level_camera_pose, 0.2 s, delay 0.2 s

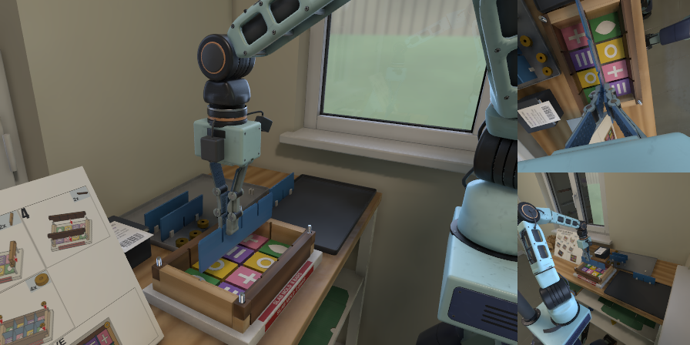R -47 307 573, 0 100 1, 86 0 -51, 3. Base. Camera 1237, 1 35 94, 100 -2 0
R488577393500600501586500449003 B500500500

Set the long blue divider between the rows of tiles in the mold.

R488578394501600500585499448000
